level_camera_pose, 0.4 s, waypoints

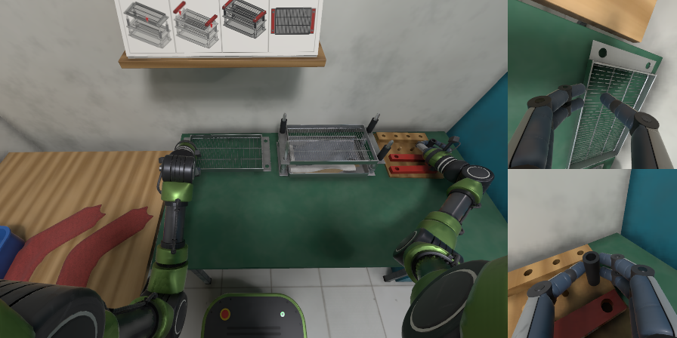R 681 660 575, 39 37 84, 91 0 -42, 16, tips 0 -17 145, 12 16 147, -12 16 147. L -215 656 479, -5 93 37, -15 -38 91, 22, tips 0 20 146, 12 -18 147, -12 -19 146. Base. Head 0 55. Camera 1509, 0 82 57, 100 0 0
R670665394539537584591500458016t500500500i500500500m500500500 L446664370495593537485462591022t500500500i500500500m500500500 B500500500 E500500

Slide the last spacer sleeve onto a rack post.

R667645393539537584591500458001t500508498i500493498m500494498 L446664370495593538485462591022
